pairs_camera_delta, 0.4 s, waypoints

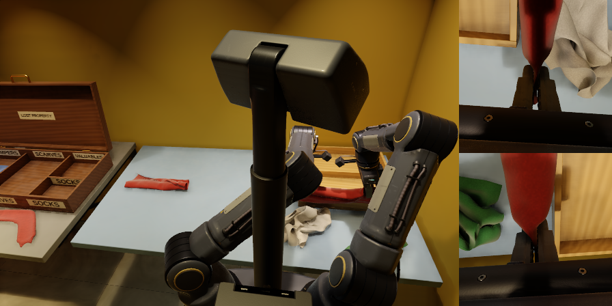R 491 141 1041, 26 82 51, 18 -56 81, 4. L 252 130 1085, 6 83 56, -17 56 -81, 5. Base. Camera 1634, -7 -83 -56

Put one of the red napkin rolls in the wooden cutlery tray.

R: position x=+0 y=+0 z=+0 grip=-1 | L: position x=+0 y=+0 z=+0 rotation rx=+0.0 ry=+0.0 rz=-0.1 | base forward=+0 left=-9 turn_left=+0.0
